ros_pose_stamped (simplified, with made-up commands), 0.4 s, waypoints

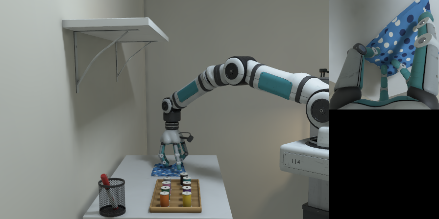R 38 -719 974, 1 0 -100, 71 -71 1, 39, tips 0 -28 145, 102 -33 138, 16 22 145, -16 22 145, -102 -33 138. Camera 1167 538 1410, -65 -75 -12, -75 66 -2
pose: {position: {x: 0.0380, y: -0.7193, z: 0.9744}, orientation: {x: 0.924, y: 0.382, z: 0.003, w: 0.003}}
gripper: {position: 0.0395}
thumb: {thumb_x: 0.0000, thumb_y: -0.0284, thumb_z: 0.1452}
index: {index_x: 0.1017, index_y: -0.0331, index_z: 0.1384}
middle: {middle_x: 0.0165, middle_y: 0.0225, middle_z: 0.1454}
ring: {ring_x: -0.0158, ring_y: 0.0218, ring_z: 0.1454}
little: {little_x: -0.1017, little_y: -0.0329, little_z: 0.1379}

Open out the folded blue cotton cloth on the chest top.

pose: {position: {x: 0.0341, y: -0.7154, z: 0.9753}, orientation: {x: 0.924, y: 0.382, z: 0.003, w: 0.003}}
gripper: {position: 0.0679}
thumb: {thumb_x: 0.0000, thumb_y: -0.0424, thumb_z: 0.1462}
index: {index_x: 0.1117, index_y: -0.0361, index_z: 0.1304}
middle: {middle_x: 0.0245, middle_y: 0.0335, middle_z: 0.1464}
ring: {ring_x: -0.0248, ring_y: 0.0338, ring_z: 0.1464}
little: {little_x: -0.1127, little_y: -0.0365, little_z: 0.1287}
